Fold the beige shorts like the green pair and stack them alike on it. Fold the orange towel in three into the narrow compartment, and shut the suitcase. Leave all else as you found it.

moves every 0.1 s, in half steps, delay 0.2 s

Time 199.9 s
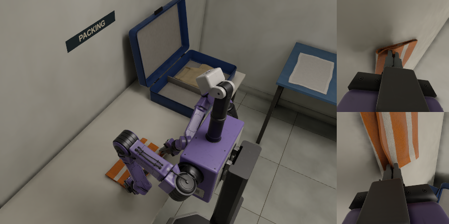C544 R510874547441575529438435544013e580795597 L463874487455575549438434543014e471751460

hold
hold
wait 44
R500498500500500500511 L500500500500500500511
hold
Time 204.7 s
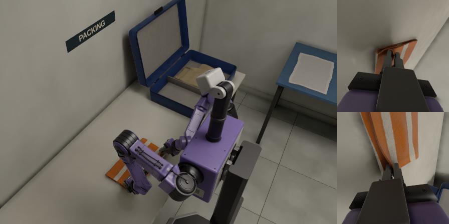C544 R510874547441575529438435544011e580795597 L463874487455575549438434543011e471751460

hold
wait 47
R501498498 L503498499
R506496496 L506496496
R513492491 L516492490
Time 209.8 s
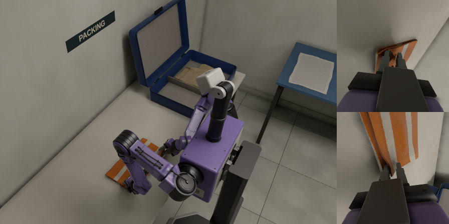C544 R510874547441575529438435544022e580795597 L463874487455575549438434543022e471751460

R525488485 L526488481
R534484479 L539486474
R540482477 L545484470
R533474482496500494500 L540476470496500494500e506472496
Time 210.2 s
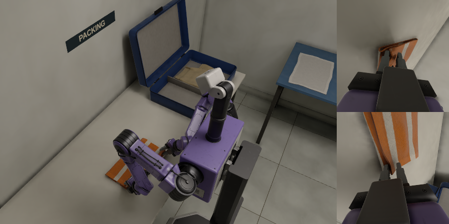C544 R514872545441575529438435544022e581795597 L466872485455575549438434543022e472749460

R521460492491500482500 L527460475490500480500e510430469
R510444502485500471500 L511444481483500470500
R504438506480500462500 L506434483480500462500
R503448504482500467500 L507444486484500468500
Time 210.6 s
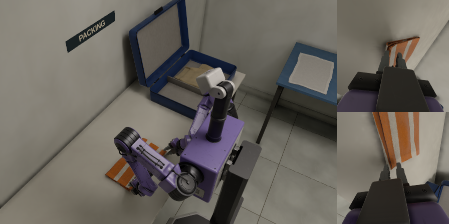C544 R518866543447581526433442547022e584791598 L472866480461581545433442546022e473740457

R500468500 L504464491490500480500
hold
R499498502 L500496500
hold
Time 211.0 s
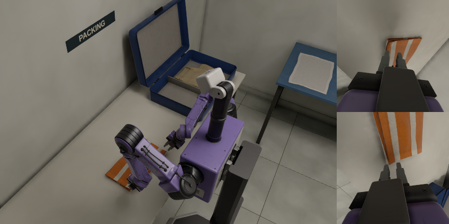C544 R519859543459589519426456551022e585785600 L473859478473588539426456550022e477728448

hold
L500500500
L501502507
L502504519504502502500e488512492
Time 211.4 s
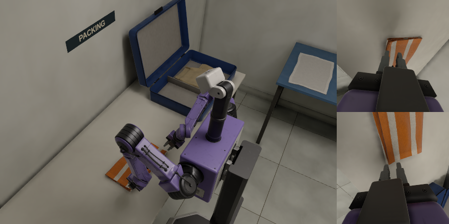C544 R518859544459589519426456551022e585785600 L473859478473588538426456550022e477727448

L504504535505502504500e477522483
L505506546506502507500e466532473
L501506554505500509500e461542471
L501506555502498510500e455552464
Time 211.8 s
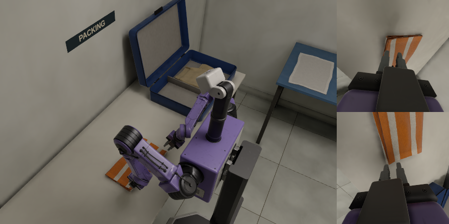C544 R519859544459589519426456551022e585785600 L473860483472587540427453550022e474730446

L499504555498496510500e452560456
L496504547492494507500e452566451
L493506534485492504500e455572446
L493506519479492497500e461574442
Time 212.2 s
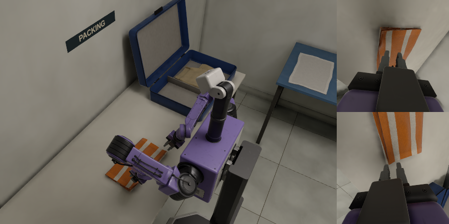C544 R519859544459589519426456551022e585785600 L473861493466586539429450549022e466740439

L496508505474492490500e467576438
L500508491470494484500e472572436
L504508482469496477500e479570437
L511504476471500473500e485562442
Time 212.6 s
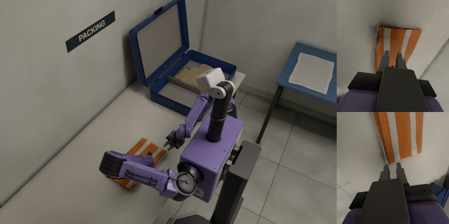C544 R519859544459589519426456551022e585785600 L472862495467590527425457551022e461749432

L514502475474502470500e491554445
L515500478480504471500e495546454
L513498482486506474500e498532462
R500498500 L510496487491504481500e499522473
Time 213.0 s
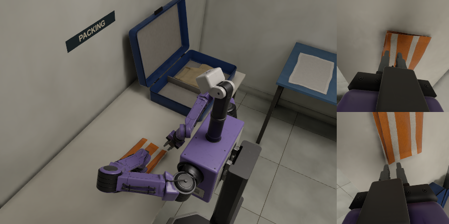C544 R519859543459589519426456551022e585785600 L474862491484598509420481557022e458763420

Re503504499 L506498492494504489500
hold
hold
hold
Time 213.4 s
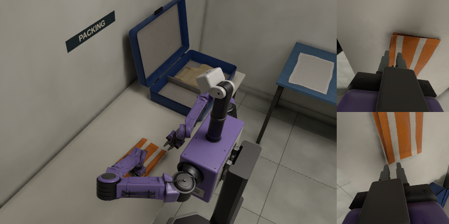C544 R518859543459589519426456551022e585785600 L475862489493600505420491559022e457765417

hold
R494510495496500489507 L502506501500500500507
R486520491491500481514 L503514499500500500514
R478528490489500473500 L503522499
R476530489488500470507 L500524500500500500507
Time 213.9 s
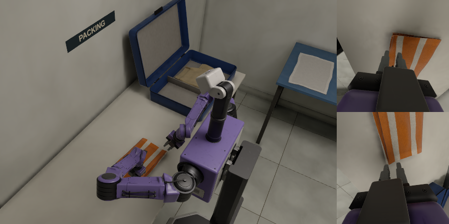C544 R519859543460590518425457551029e585785600 L475862489493600505420491559027e457765417

R477530487488500470500 L500522500
R477528487488500470507 L500522500502498501507
R477528487487500472500e452508484 L501522498
R479528488489500473500e457512484 L501520498
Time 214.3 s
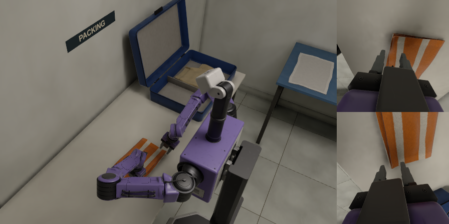C544 R515864542476596512420474553043e576785599 L476866489493600505420491559043e457768418

R486520491491500481500 L500514500500500500500
hold
hold
hold
